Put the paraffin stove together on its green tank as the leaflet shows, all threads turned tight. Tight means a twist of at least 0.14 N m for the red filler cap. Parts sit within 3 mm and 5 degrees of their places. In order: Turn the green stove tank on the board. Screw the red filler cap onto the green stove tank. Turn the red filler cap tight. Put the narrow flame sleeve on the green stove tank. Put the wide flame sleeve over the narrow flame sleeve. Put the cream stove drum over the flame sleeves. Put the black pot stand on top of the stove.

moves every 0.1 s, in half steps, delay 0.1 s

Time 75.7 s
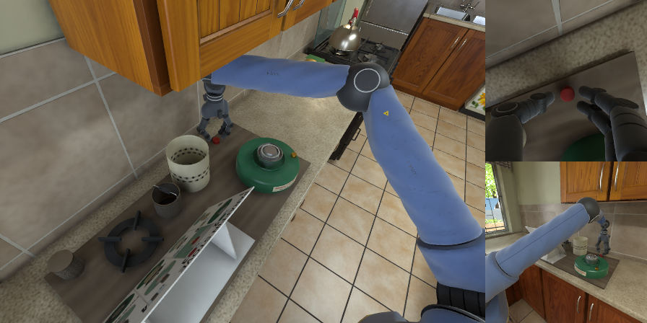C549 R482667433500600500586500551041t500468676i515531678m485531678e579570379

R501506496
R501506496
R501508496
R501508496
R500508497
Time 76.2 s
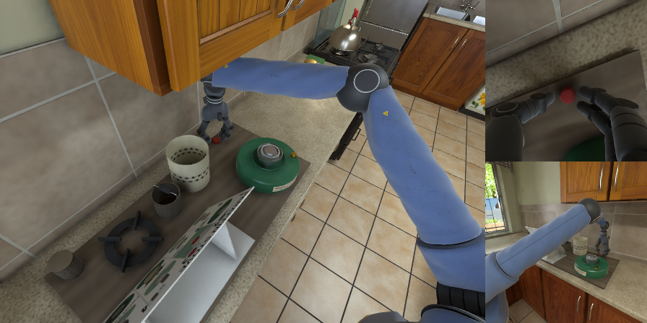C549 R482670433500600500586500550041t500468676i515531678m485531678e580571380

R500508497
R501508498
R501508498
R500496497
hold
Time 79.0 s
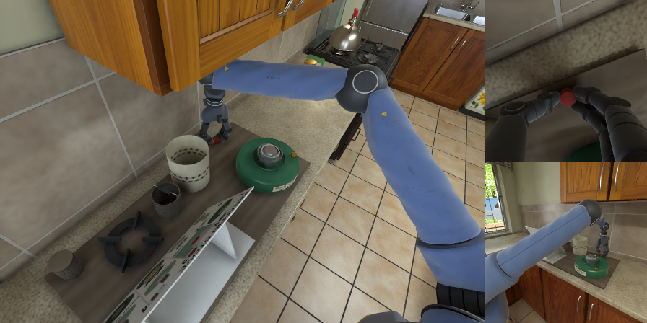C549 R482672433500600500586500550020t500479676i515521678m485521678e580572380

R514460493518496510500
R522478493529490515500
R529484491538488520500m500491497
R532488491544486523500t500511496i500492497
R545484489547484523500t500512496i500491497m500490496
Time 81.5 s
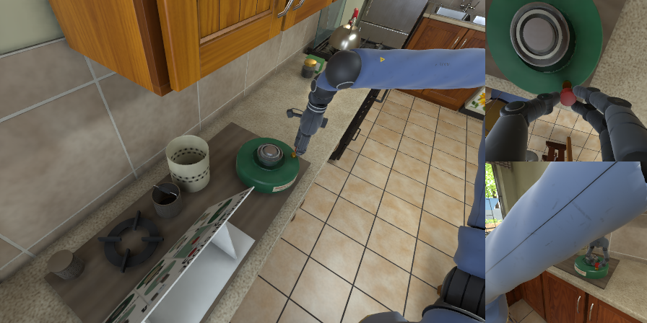C549 R564649402499600502532498595019t500479676i515521678m485520678e672552381

R500498497498500499500
hold
R496498499e493494496
R491498498e487484491
R490498499500500497500e482482490
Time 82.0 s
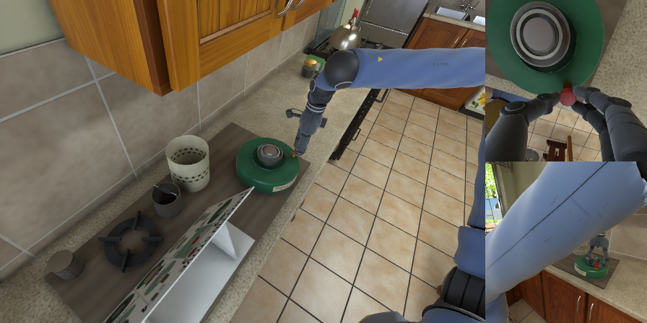C549 R564649403500600501532499595019t500479676i515521678m485521678e671551381

R490500499e483486493
R492500501e486492495
R492500501
R494502500
R497506497
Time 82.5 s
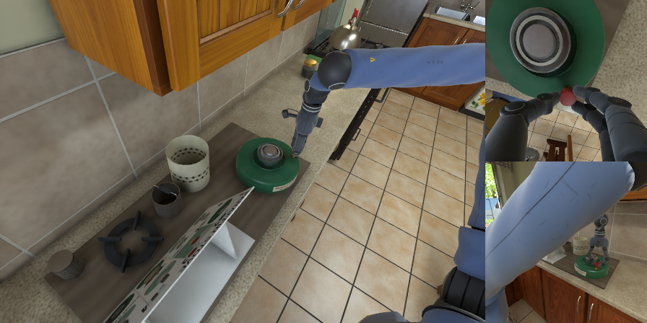C549 R561650403501600501532499595019t500479676i515521678m485521678e666547378

R500506497
R500506497
R500508497
R500508497
R500506497
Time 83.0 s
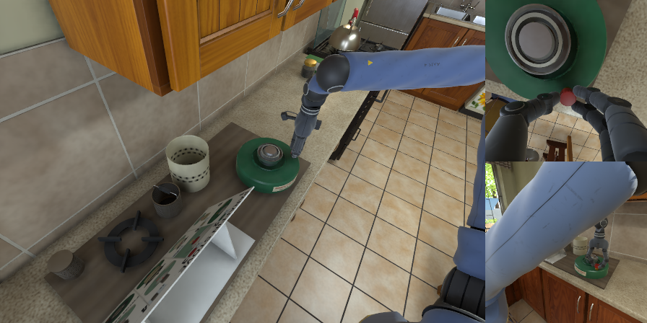C549 R561653403501600501532499595019t500479676i515521678m485521678e666548379

R501506496
R501508496
R500508497
R498506499
R500496497t500510497i500492498m500492498
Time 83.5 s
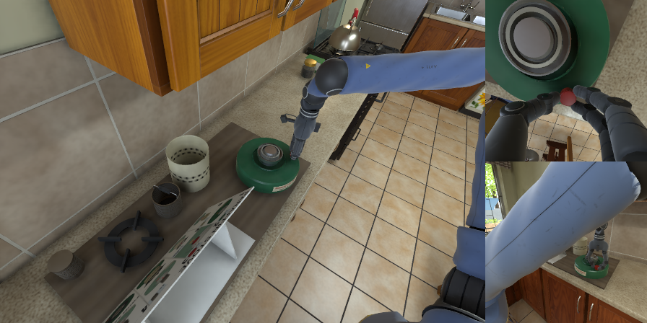C549 R561655403501600501532499595019t500479676i515522678m485520678e666549381

Rt500511496i500491497
R500498497
Rm500492497
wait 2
R500498497500506500500
R498498496501542498500
R498498496501578498500
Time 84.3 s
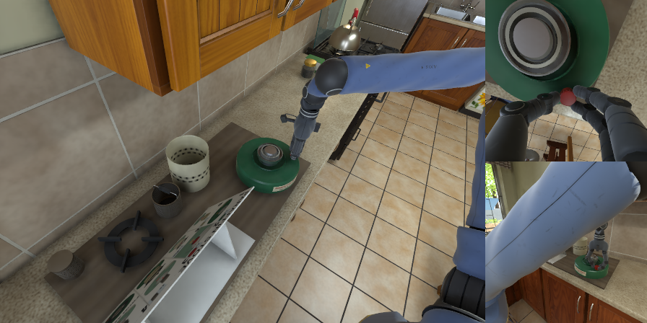C549 R561655403501600501534499594019t500479676i515521678m485520677e666549381

R498498496500592500500t500512496i500490497m500491497e501518514
R498498496502596501500
R500498497502598501500
R500498497500598500500e502520515
R500498497500598500500
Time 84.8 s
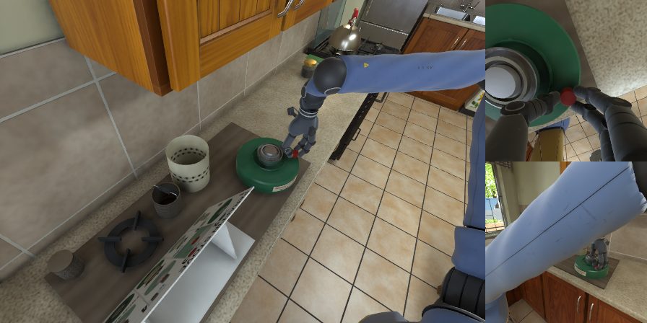C549 R560655404501600500592499538019t500479676i515522678m485520677e666554384

R500498497500598500500e502520513
R500498497500596500500
R500498497500594500500e505520512
R500498497500594500500
R500498494500592500500e505518512
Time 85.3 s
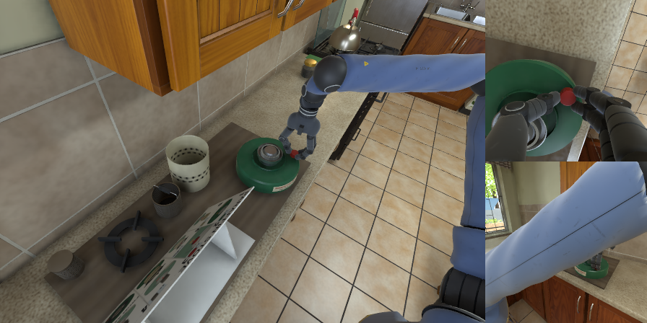C549 R560655404500600499586499449019t500479677i515521678m485519677e667558387

R501498496500592500500i500491497m500492498
R500498494500568500500t500506498i500496499m500496499
R498498496500530500500t500500499i500501500m500501500
Rt500499500i500502500m500502500
Rt500498500i500503500m500503500
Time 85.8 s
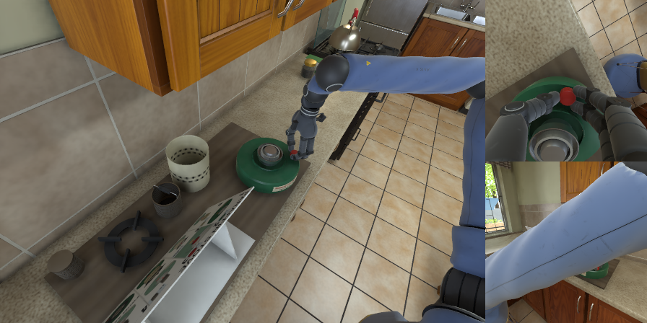C549 R561655405499600499537499407020t500478677i515522678m485520678e669561389

Rt500498500i500503500m500503500
Rt500498500
hold
Ri500499500m500501500
R500492494500476500500t500496500i500502500m500504500e497492495
R500482494501438499500e495482488
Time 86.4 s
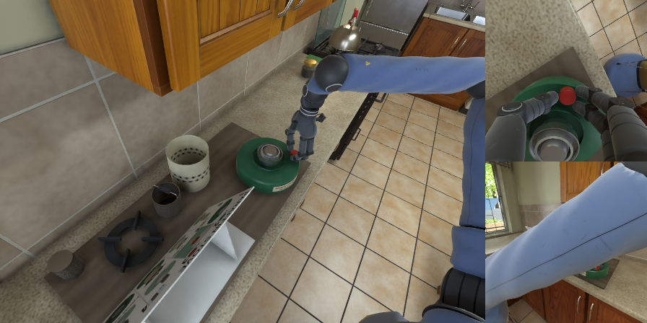C549 R560655404499600499537499407027t500474677i515525678m485523678e668562389

R498480496501414499500e494482489
R498484496500406500500e497486492
R500492497500406500500e498488493
R501496496500406500500e499488492
R500496494500406500500
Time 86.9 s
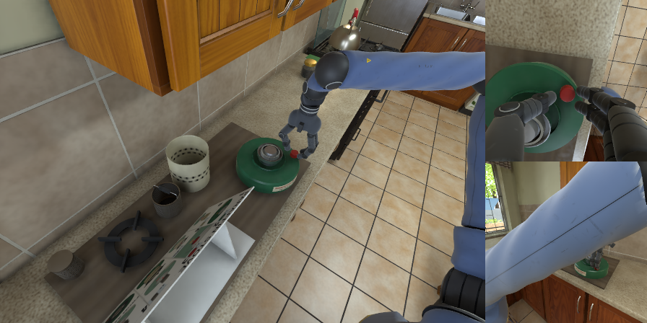C549 R560652404501600499591499458034t500471677i515527678m485527678e667556386

R500496494502408501500
R501498496502408501500e502490491
R503498497500406500500
R501496496500406500500
R500498497500406500500e502490491
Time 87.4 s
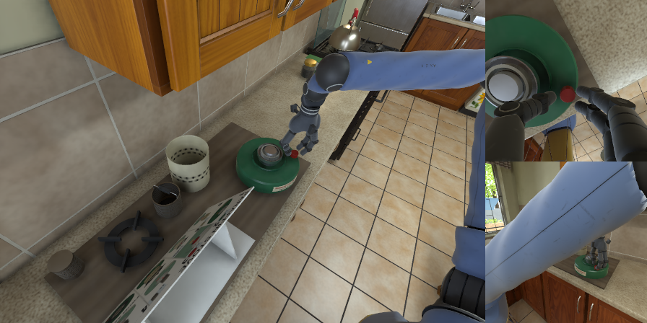C549 R561652403501600500590499544034t500471677i515527678m485527678e667552383

R500502497500404500500t500501499
R501508496500402500500t500505499i500497500m500498500e501494496
R500514497499412502500t500505500i500496500m500497500e503496497
R501508498499448502500i500495500m500496500e503500500
R500500497500484500500t500504500i500495500m500496500
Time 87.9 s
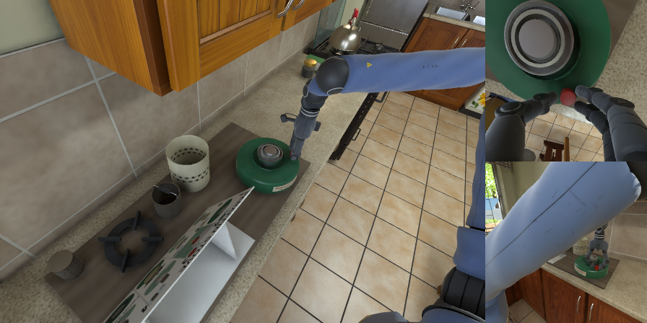C549 R561655403500600500521500598028t500474676i515525678m485525678e667549380

Rt500505500i500495500m500496500
Rt500505500i500495500m500500501
Rt500501500i500499500m500499500
Rt500505497i500496498m500495498
Rt500509496i500492497m500491497
Rt500508497i500493498m500493498
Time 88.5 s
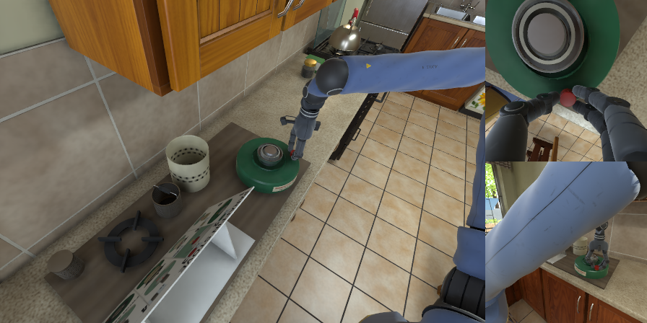C549 R561655403500600500514500599020t500478676i515520678m485523678e666549380

hold
Rt500508497i500494498
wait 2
R500496497502540501500t500509497i500493498m500492498
R501496498500580503500t500511496i500492497
R500498500499594502500t500512496i500491497m500490497e505522515
R498498499500598500500t500514495i500489496m500489496
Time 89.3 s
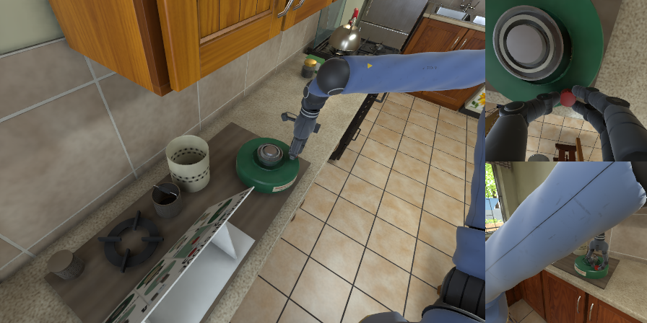C549 R561655404499600500551500586019t500479676i515519678m485521678e668552382

R500496497500596500500t500516494i500489496m500489496
R500496497500594500500e502516513
R500496497500596500500
R500496497500596500500e499516513
R500496497500594500500
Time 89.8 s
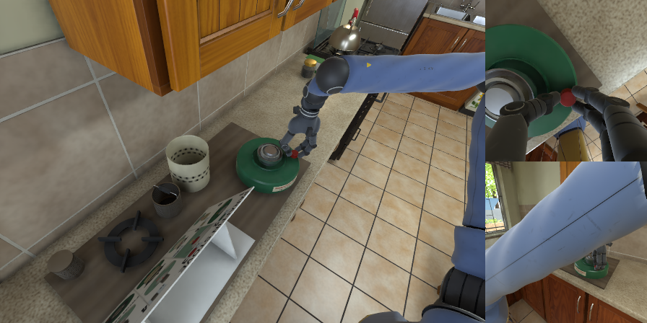C549 R560655404499600500599501511018t500479676i515519678m485521677e668556385

R500496497500594500500e501516511
R500496497500596500500
R501496496500596500500e502516510
R500498497500594500500
R500496497500596500500e502516510
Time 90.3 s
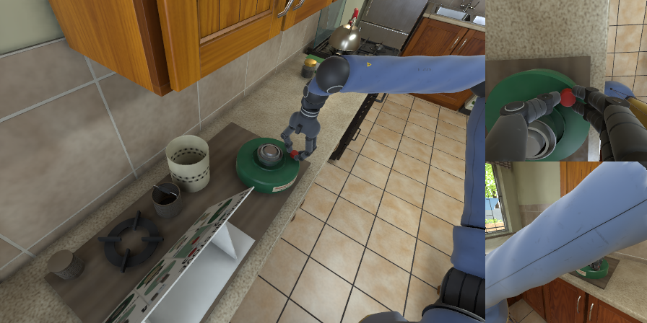C549 R561656405499600501570501429018t500479676i515519678m485521677e669559387

R500496497500596500500
R500498494500594500500e501514508
R498498496500590500500e500494497
R498496496499588502500e501484490
R498496496500592500500
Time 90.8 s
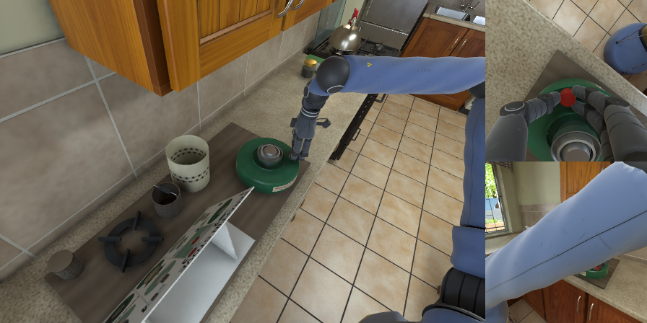C549 R562656405500600501488500401018t500479676i515519678m485521677e669561388

R498496496500594500500e502512507
R498496496500596500500
R498496496500596500500e503514508
R498496496500592500500e500496497
R497496497500590500500e501484490
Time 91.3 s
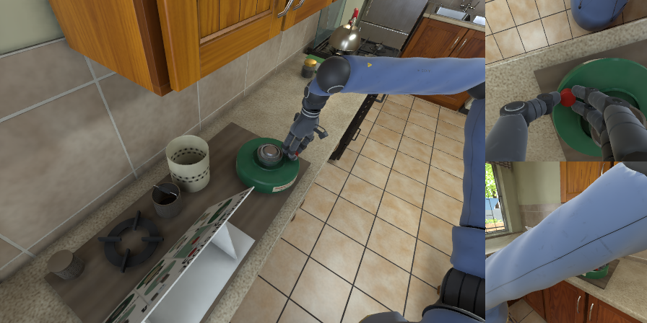C549 R562656404500600500415500447018t500479676i515519678m485521677e669562389

R497496497500590500500e501494496
R497496497502592501500
R497496497501594501500e505516510
R497496497499596501500
R497496497500590500500t500512496i500492497m500492497e502512507
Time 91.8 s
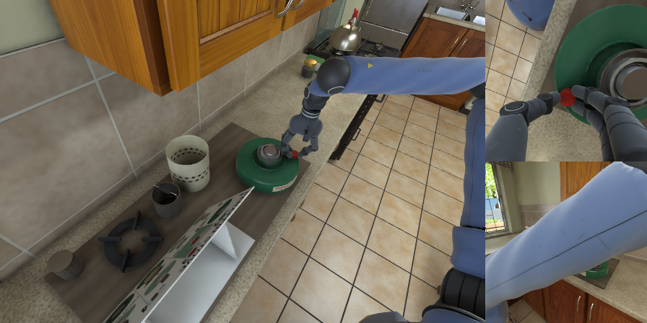C549 R562656404500600500405500532018t500479676i515519678m485521677e669561388

R497496497500556500500t500504499i500497499m500497499
Rt500499500i500501500m500501500
Rt500498500i500502500m500502500
Rt500497500i500503500m500503500
hold
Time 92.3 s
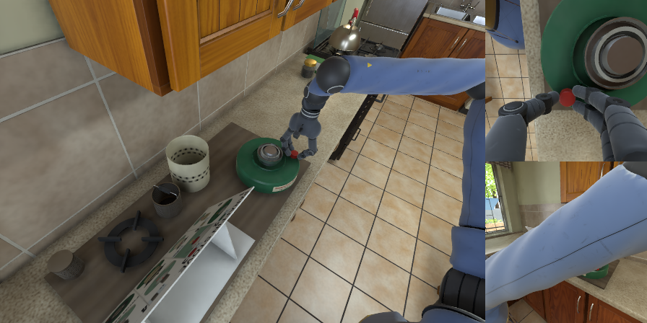C549 R561656404500600500421500562023t500476677i515521678m485523678e669562389

Ri500502500m500501500
Rm500499500
R500496497502494501500t500497500i500505500m500502500
R501488498502462501500m500503500
R501480498500426500500t500497500e499486492
R500482497501410498500e496482489
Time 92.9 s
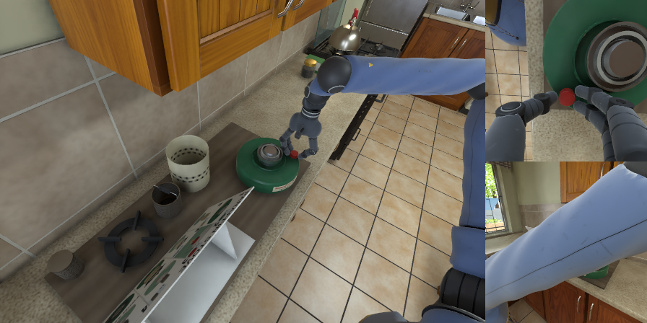C549 R562655404499600500414499551030t500473677i515526678m485526678e670562389

R498488499501406498500e497486492
R500494500500408500500e500490494
R500496500500408500500
R500498497500406500500
R500496497500408500500e498490493
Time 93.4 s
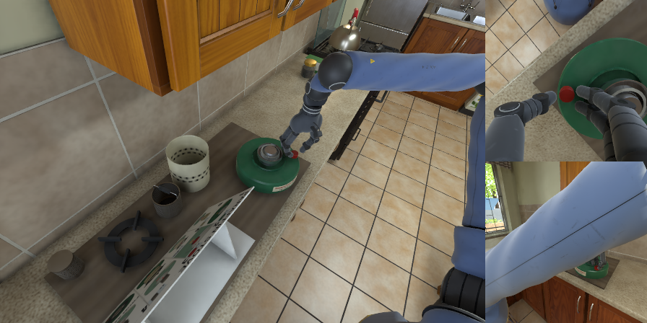C549 R562653404499600500406499467033t500471677i515527678m485527678e669557386

R498496499502408501500
R497496497502408501500e498490493
R498498499501408498500
R498496499501406498500e494488492
R498498496500408500500
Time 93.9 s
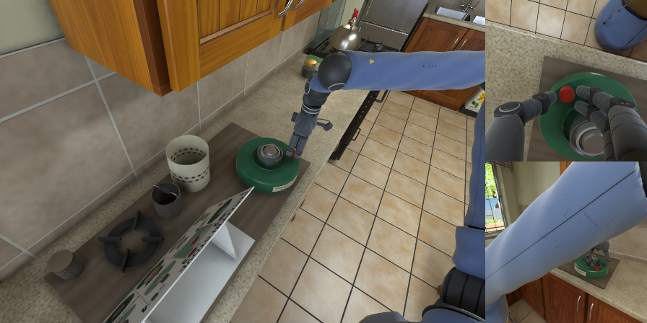C549 R561653404500600500467500406033t500471677i515527678m485527678e668554384

R498496496502408501500e499490492
R500496497502406501500
R498496496500408500500e497488492
R497498497500408500500
R498496496500404500500e496486489
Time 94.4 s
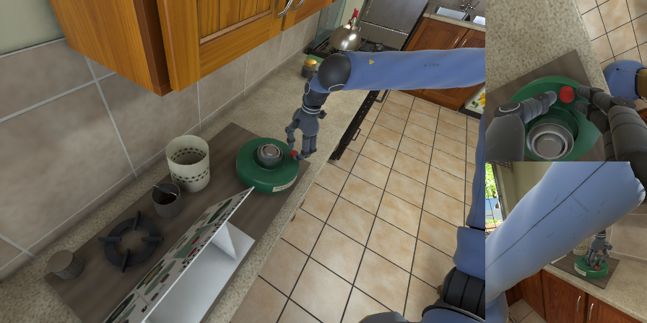C549 R561653404499600500552500415033t500471677i515527678m485527678e667550381

R500496494500404500500
R500496494502404501500e496484489
R500498497502404501500
R500496497502402501500
R500498497500402500500e496486486
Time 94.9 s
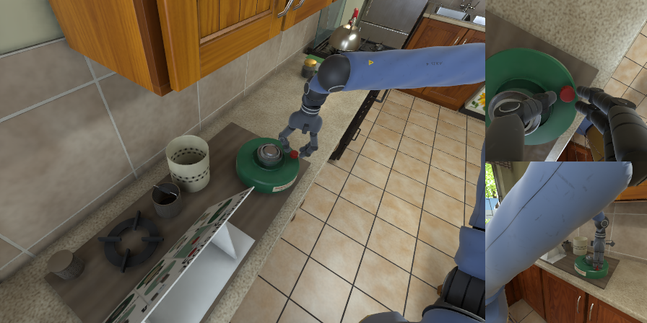C549 R561653404500600500600500490033t500471677i515527678m485527678e666545377

R500496494500402500500
R500496494500402500500
R501500496500402500500e496484486
R503504497502402501500t500501500
R501510496502402501500t500506498i500496499m500497499
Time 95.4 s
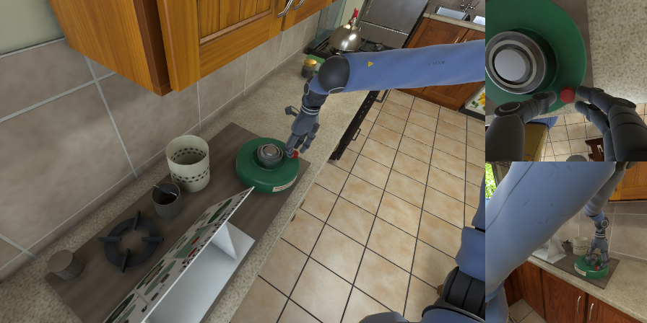C549 R561653404500600500567500575033t500471677i515527678m485527678e665540373

R501514496500414500500t500505500i500496500m500496500e492490493
R501508498500452500500t500504500
Rt500503501i500497501m500497501
Rt500504500i500496500m500496500
Rt500499500i500495500m500496500
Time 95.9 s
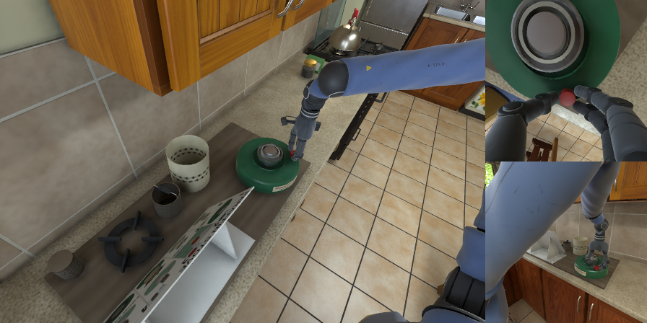C549 R561656403499600500514500599024t500476677i515523678m485523678e664537370

R500498497i500495500m500495500
Rt500505498i500498499m500498499
Rt500513496i500494498m500494498
Rt500518494i500490496m500490496
Rt500517494i500489496m500489496
Ri500488496m500488496
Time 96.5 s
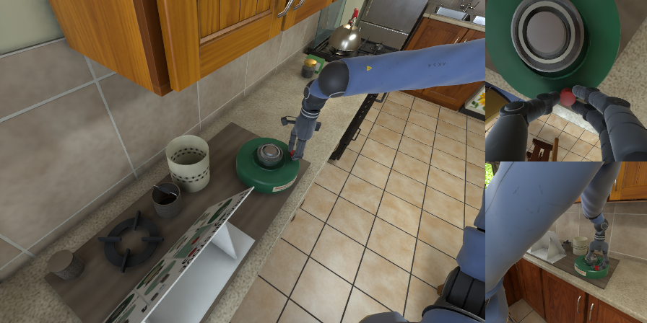C549 R561656403499600500514500599018t500479676i515520678m485520678e664537370

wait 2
R498496499500540500500e503524524
R496496499501582498500
R497496500500596500500
R496496499500594500500
R498496499500594500500e501520517
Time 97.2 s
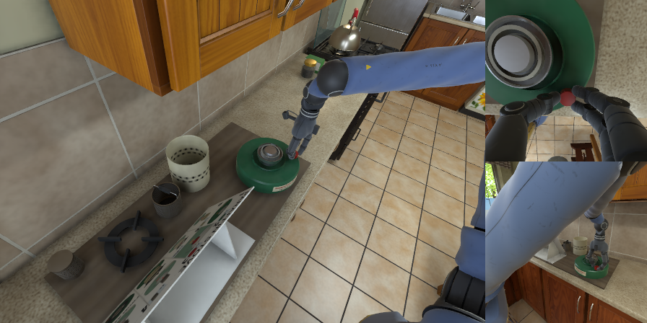C549 R561656404500600500566500575018t500479676i515520678m485520678e665542375

R498496499500598500500
R498496499500596500500
R498496499501594498500e501518514
R498496499501596498500
R500496497500596500500e504520514
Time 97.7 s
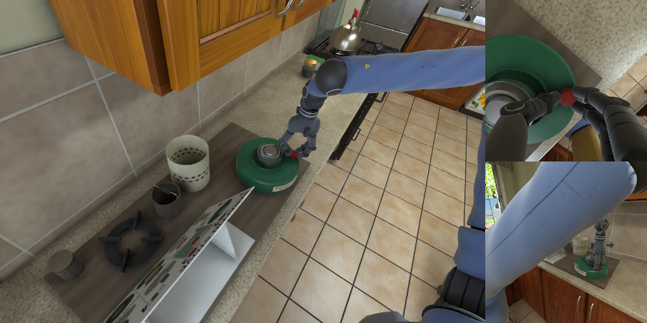C549 R560656404500600500600500493018t500479676i515520678m485520678e666547379

R500496497500596500500
R501496498500596500500
R500496497500594500500e504518514
R500496497500594500500
R500494497501596498500
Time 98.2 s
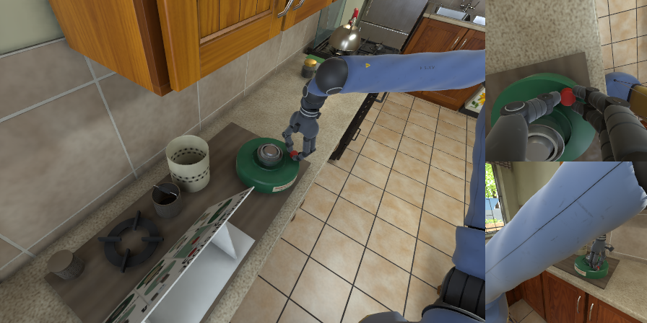C549 R561656405500600500556500417018t500479676i515520678m485520678e667552382

R500494497501596498500e502516513
R500494497500596500500
R500494494500596500500e504516511
R500496497500594500500
R498494496500596500500e502514510
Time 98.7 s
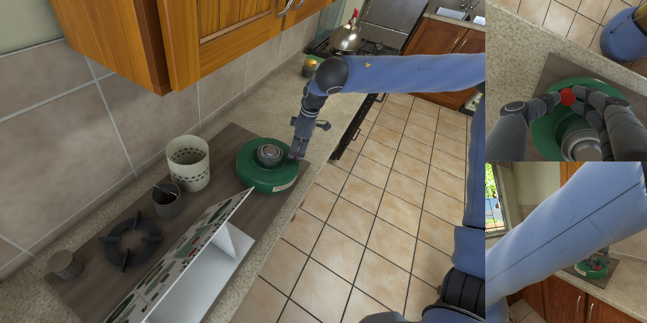C549 R561656405500600500468500405018t500479676i515520678m485520678e668556385

R498494496500596500500
R498494496500594500500e502516510
R498494496500596500500
R497494495500596500500e501514508
R497494495500596500500
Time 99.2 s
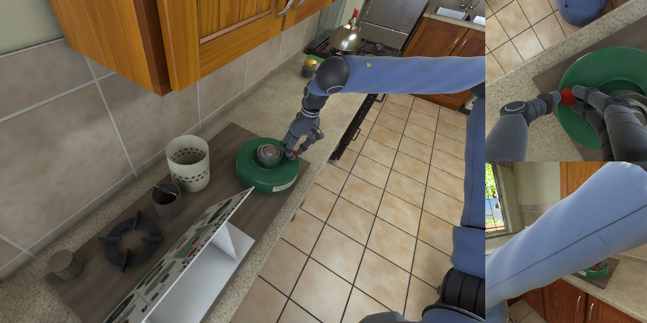C549 R562656404500600500405500468018t500479676i515520678m485520678e669560388

R497494495501596498500e501512508
R498494496501594498500e500498500
R495494496502590501500e501498498
R495494496502576501500
R497494497500544500500
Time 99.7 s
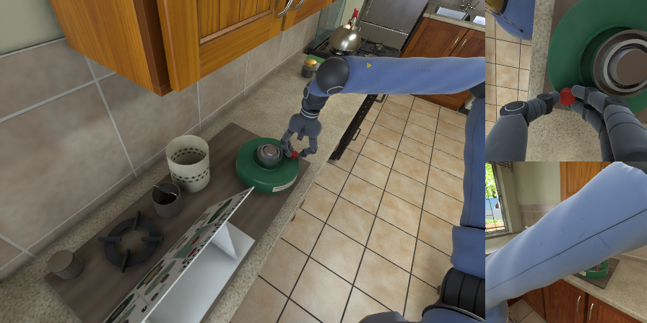C549 R562656404500600500414500552018t500479677i515519678m485520678e669561388

hold
hold
Rt500515495i500493497e504494496
R499494499501502501500t500507498i500497499m500495499e504486490
Rt500499500i500501500m500501500e502484489
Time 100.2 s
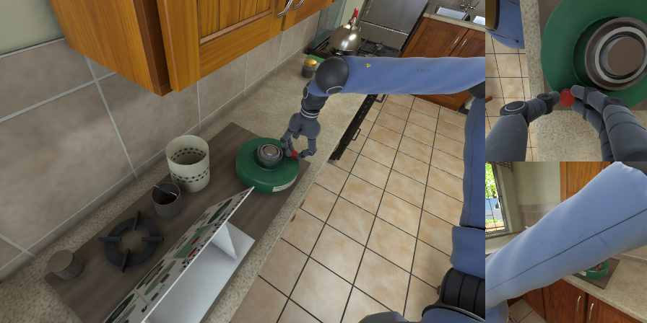C549 R561656404500600500421500562018t500479677i515517678m485521678e668561388

R498494499500500500500t500498500i500502500m500502500e501486490
Rt500498500i500503500m500503500e501494496
Rt500497500i500504500m500503500
Rt500496499i500506500m500503500
Rt500497499
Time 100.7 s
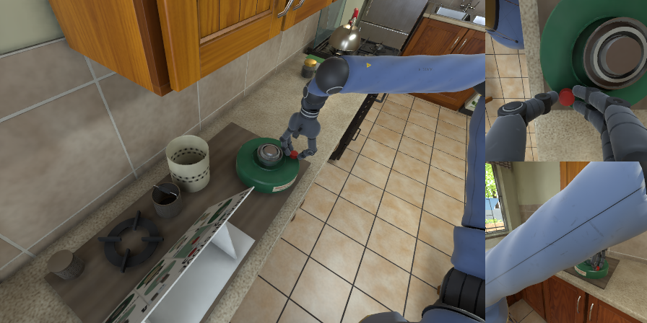C549 R561656404500600500422500562026t500474677i515521678m485525679e668557386

Rt500499500
hold
R500492497i500501500
R500466497e500466476
R498436496502496501500t500496500i500504500m500504500e500446460
R489420488500476506500t500488500i500512500m500512500e509460468
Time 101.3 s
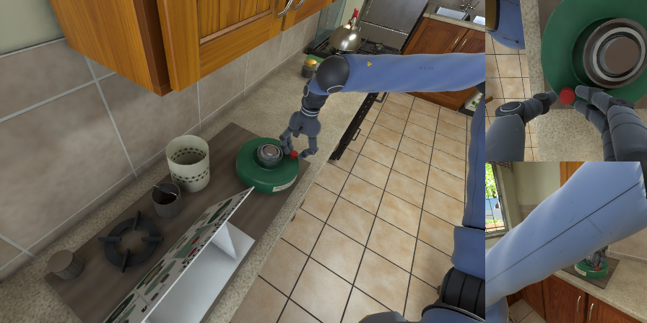C549 R561653404500600500422500562031t500472677i515526678m485526678e668554384

R479426484498454511500t500480500i500520500m500520500e516480479
R462442477500434516500t500482500i500518500m500518500e512488486
R446456468503424518500i500512500e505494494
R434466460504420520500e499498499
R429474456506418521500e493500502
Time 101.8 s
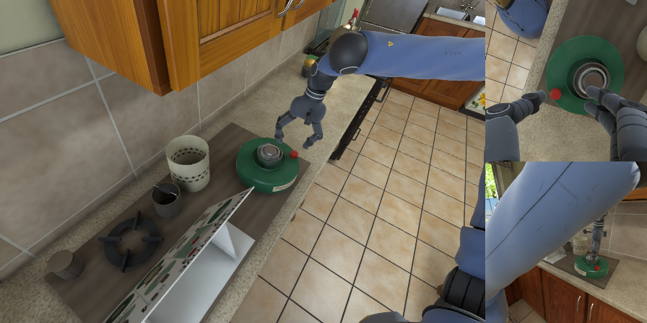C549 R553636399489599498402490519073t500451677i515546678m485547679e670546377

R426480454508420521500e487522521
R423484454510420522500e484532531
R422488455511422523500e481520521
R422488452514424523500e479508511
R422488450519424524500e479506508
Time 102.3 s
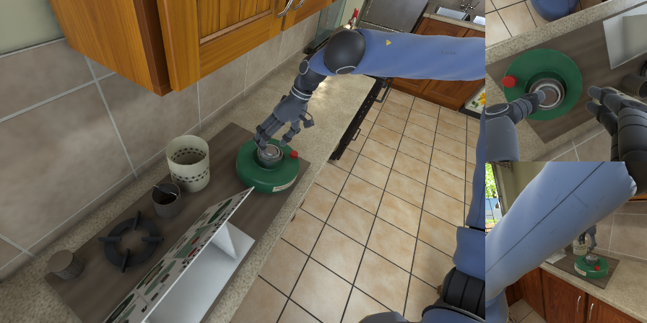C549 R532631387475596492420475445076t500450677i515548678m485548679e665548380

R422490450519426524500e476506509
R423490451520426526500e475506507
R422490452522428527500e475506507
R423490451524430527500e472504507
R420492448526430528500e468502506
